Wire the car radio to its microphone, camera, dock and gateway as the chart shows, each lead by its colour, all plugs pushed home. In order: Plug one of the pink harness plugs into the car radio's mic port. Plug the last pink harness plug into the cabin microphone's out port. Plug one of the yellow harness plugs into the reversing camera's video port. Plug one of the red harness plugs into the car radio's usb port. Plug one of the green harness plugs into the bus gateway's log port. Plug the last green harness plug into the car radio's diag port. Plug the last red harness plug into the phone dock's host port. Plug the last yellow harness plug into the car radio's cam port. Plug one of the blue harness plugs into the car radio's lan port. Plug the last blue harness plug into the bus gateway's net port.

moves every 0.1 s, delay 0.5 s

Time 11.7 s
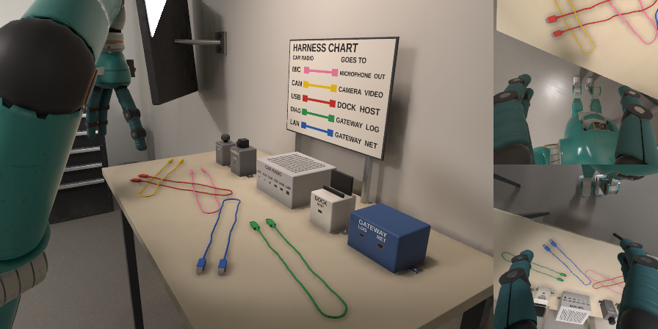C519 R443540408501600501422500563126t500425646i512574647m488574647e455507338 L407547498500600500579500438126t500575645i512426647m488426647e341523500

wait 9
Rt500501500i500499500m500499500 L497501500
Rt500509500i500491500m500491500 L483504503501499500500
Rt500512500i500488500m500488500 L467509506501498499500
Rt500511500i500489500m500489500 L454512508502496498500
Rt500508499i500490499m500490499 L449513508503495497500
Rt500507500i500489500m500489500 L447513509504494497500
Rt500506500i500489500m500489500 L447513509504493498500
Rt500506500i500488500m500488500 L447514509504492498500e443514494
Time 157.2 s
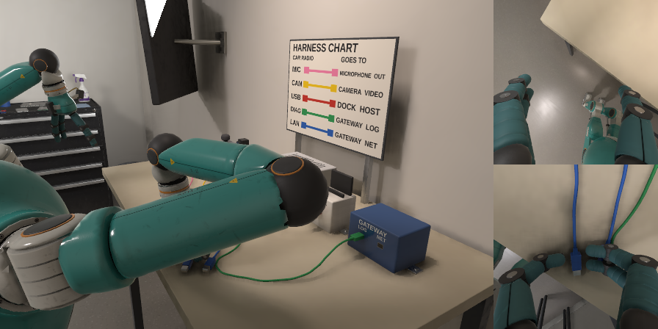C519 R473608412514599498598486488027t500477630i512521631m488521631e519548362 L370568511511597523590500457126t500575645i512426647m488426647e301551488

Rt500503501i500497501m500497501
Rt500503501i500497501m500497501
Rt500503501i500496500m500495500
Rt500504501i500495500m500495500
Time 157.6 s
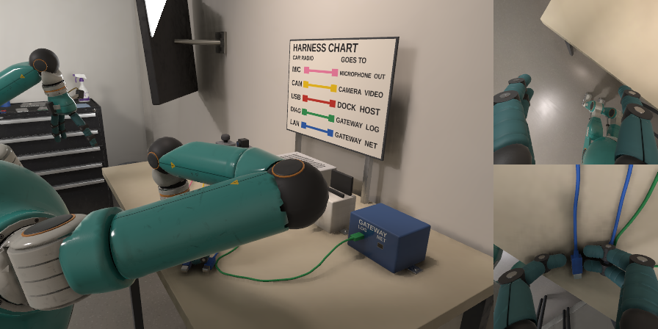C519 R473609412513599498598486488020t500480628i512517629m488517630e519549362 L370568511511597523590500457126t500575645i512426647m488426647e301551488

Rt500499500m500500501
Rt500498500i500495500m500501500
Ri500495500
Ri500498500
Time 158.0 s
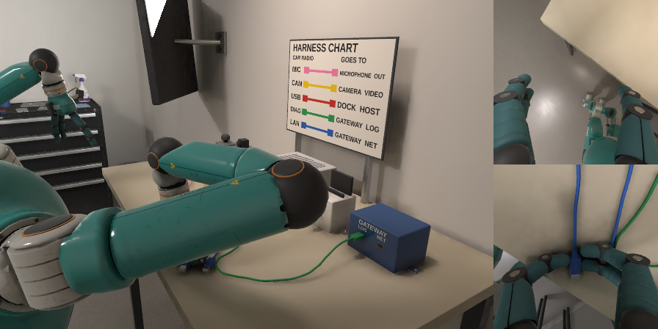C519 R473609412513599498598486488014t500483629i512514630m488514630e519549362 L370568511511597523590500457126t500575645i512426647m488426647e301551488

Rt500503500m500497499
Rt500505498i500499498m500495498
Rt500507498i500497498m500494498
hold
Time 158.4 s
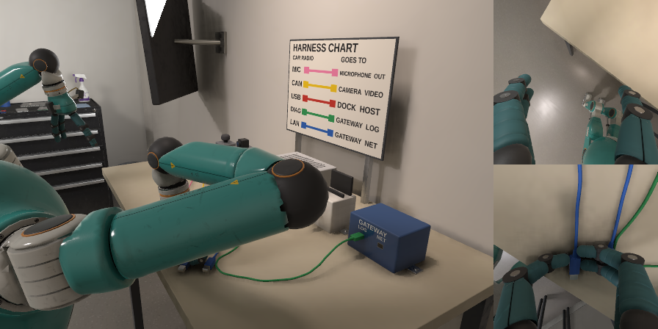C519 R473609412514599498598486488011t500483629i512509630m488513631e519549362 L370568511511597523590500457126t500575645i512426647m488426647e301551488

Rm500495498
R500498500
R501496500
R501493500t500506497i500496498
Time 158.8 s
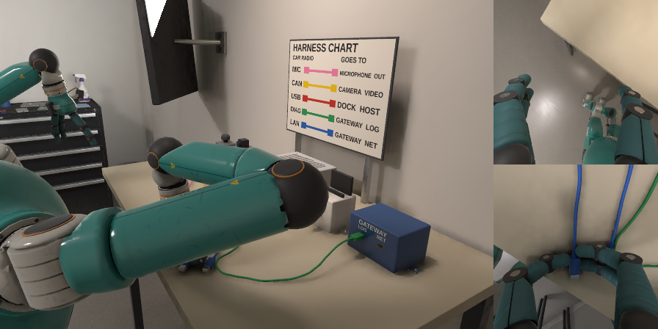C519 R473609412513599498598486488009t500484629i512508630m488512631e519549362 L370568511511597523590500457126t500575645i512426647m488426647e301551488

R500490500
R500487500e497490498
R500484500
R500483500
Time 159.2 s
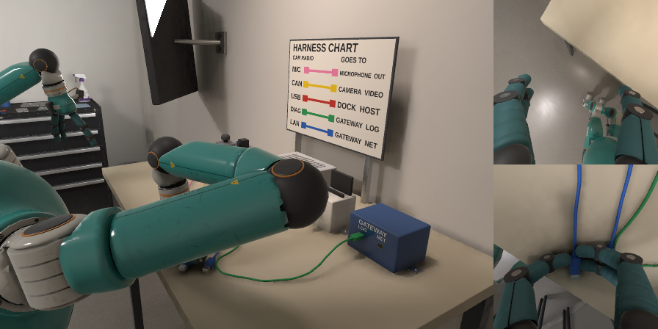C519 R473608412514599498598486488008t500485629i512508630m488512631e519549362 L370568511511597523590500457126t500575645i512426647m488426647e301551488

R500484500
R500488500
R500493500
R500497500
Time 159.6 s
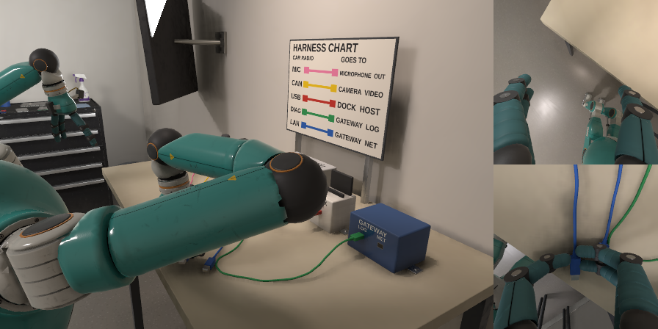C519 R473603412513599498598486488008t500485629i512508630m488512631e518545361 L370568511511597523590500457126t500575645i512426647m488426647e301551488

hold
hold
R502496503t500507497i500495498m500493497
R504492507t500508496i500494497m500492497
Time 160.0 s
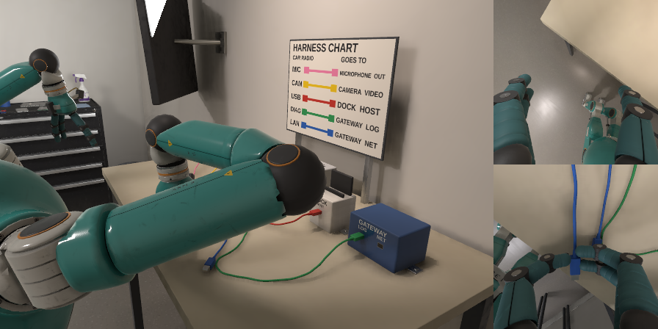C519 R473597412513599498598486488008t500485629i512508630m488512631e518543360 L370568511511597523590500457126t500575645i512426647m488426647e301551488

R506489510500503499500
R508488513500508499500t500509495m500492496
R511487516501516500500i500494497
R512487520501523500500
R513489522501532499500e495492513
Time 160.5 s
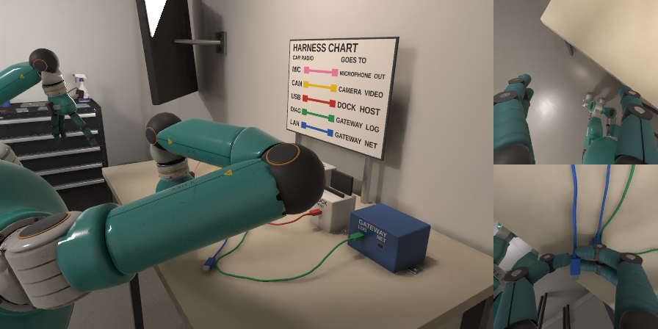C519 R473596412513599498598486488008t500485630i512508630m488512631e517543361 L370568511511597523590500457126t500575645i512426647m488426647e301551488

R514492523501539499500e494491514
R515494524501544499500e495494515
R515496524501546499500e495496516
R516498524500547499500e495497516
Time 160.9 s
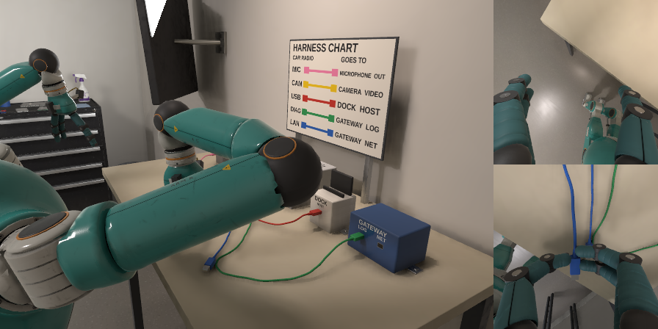C519 R477591419513599497595486471007t500485630i512508630m488512631e516541365 L370568511511597523590500457126t500575645i512426647m488426647e301551488

R516499524500547498500e495497515
R515500524501547498500e495497514
R515501524501547498500e495499514
R516501524500548499500e495500514
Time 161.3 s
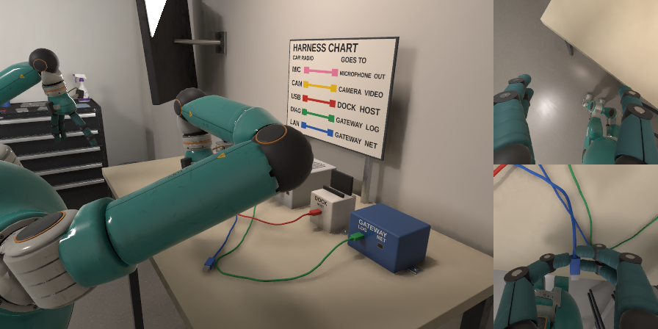C519 R482587427510599491569486429007t500485630i512507630m488512631e514538370 L370568511511597523590500457126t500575645i512426647m488426647e301551488

R516501523500547499500e494498514
R516500524500547498500
R515501523500547498500
R515502524500548499500
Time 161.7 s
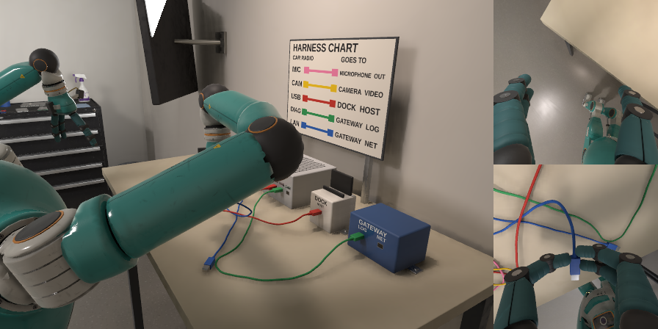C519 R489587438503599486505486401007t500485630i512507630m488512631e512537376 L370568511511597523590500457126t500575645i512426647m488426647e301551488

R516503523500547499500
R516504523500547499500
R515505523499548499500
R515506522499548499500
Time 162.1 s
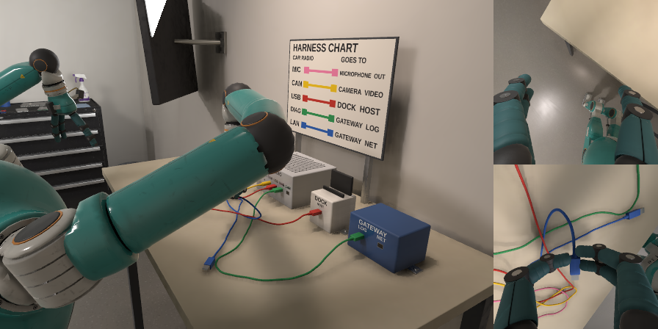C519 R496587450493599487432486428007t500485630i512507630m488512631e509537384 L370568511511597523590500457126t500575645i512426647m488426647e301551488

R515507521500547499500
R515508519500545499500
R514509516500542500500
R513510513500535500500e497501507
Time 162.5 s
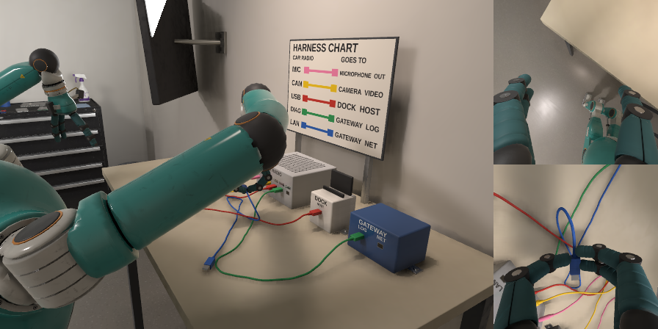C519 R502588459487599493403486481007t500485630i512507630m488512631e507538389 L370568511511597523590500457126t500575645i512426647m488426647e301551488

R513510511500528500500
R511508509500519500500
R509509506500511500500
R508508504500505499500
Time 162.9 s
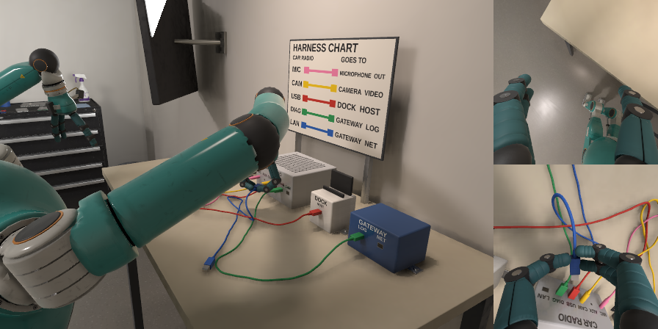C519 R508591468486599502414486548007t500485630i512507630m488512631e505540394 L370568511511597523590500457126t500575645i512426647m488426647e301551488

R506506504
R504504504
R503503502
R502502501
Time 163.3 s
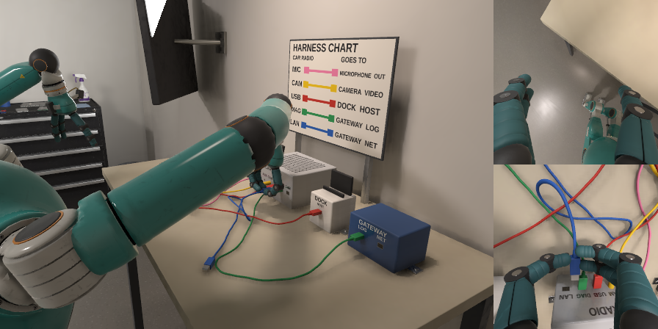C519 R514595473487599507442486580007t500485630i512507630m488512631e503541397 L370568511511597523590500457126t500575645i512426647m488426647e301551488

R501501500
hold
hold
hold
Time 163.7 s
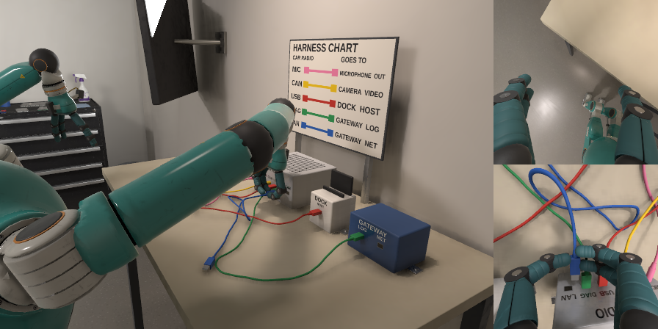C519 R516598475488599508445487583007t500485630i512507630m488512631e502543399 L370568511511597523590500457126t500575645i512426647m488426647e301551488

R505498499
R508496498499501500500
R509496498
R508497498499500499500
R506500500
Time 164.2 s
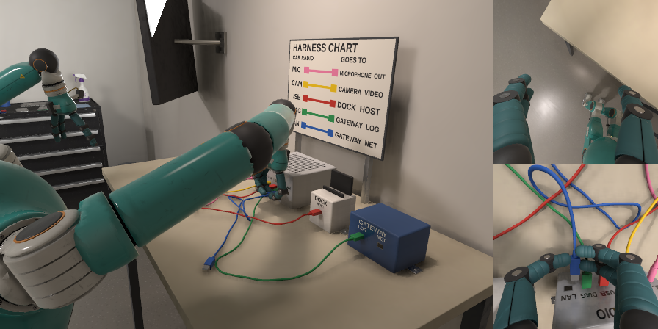C519 R517598475488599508445487582007t500485630i512507630m488512631e502544399 L370568511511597523590500457126t500575645i512426647m488426647e301551488

R504503502
R504505502
R504504502
R503502502
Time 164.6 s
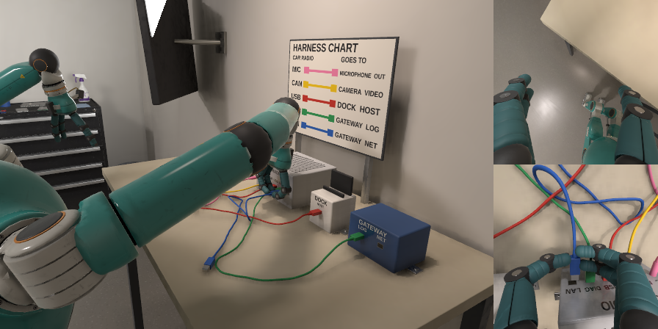C519 R520597475488599507446487583007t500485630i512507630m488512631e502544400 L370568511511597523590500457126t500575645i512426647m488426647e301551488

R503501502
R504500503
R505500503
hold
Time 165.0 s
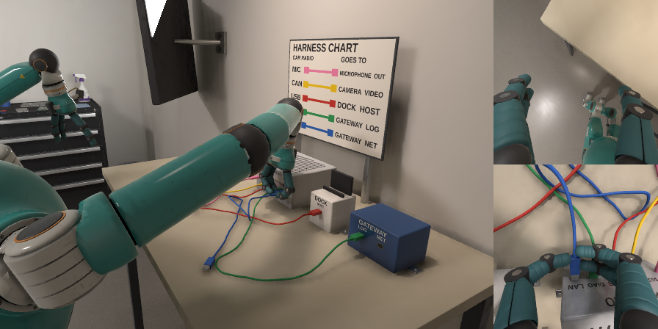C519 R522598475489599507446488583007t500485630i512507630m488511631e501545402 L370568511511597523590500457126t500575645i512426647m488426647e301551488

hold
hold
R505500502t500513492i500491495m500489494
R506499504t500517489i500488493m500486492
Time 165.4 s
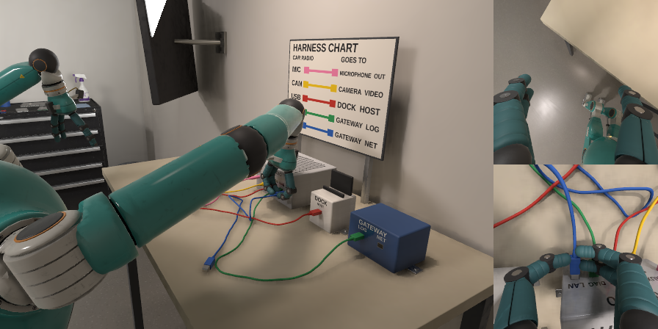C519 R523598476489599507445488583007t500485630i512507630m488511631e500547404 L370568511511597523590500457126t500575645i512426647m488426647e301551488

R507499504m500485492
R509500505i500487492
R510500506t500518488m500485491
R511500506
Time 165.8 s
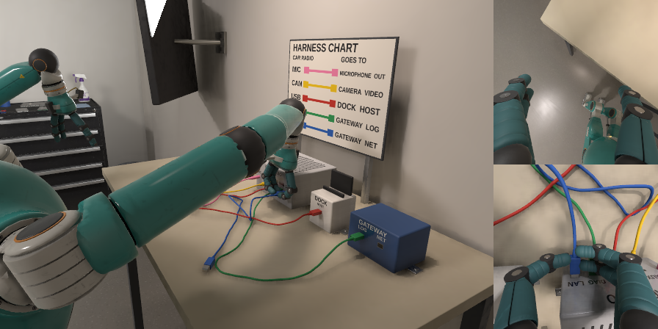C519 R524598476488599506445488583007t500485630i512507630m488511631e499547405 L370568511511597523590500457126t500575645i512426647m488426647e301551488

hold
hold
hold
R509501504502501497500
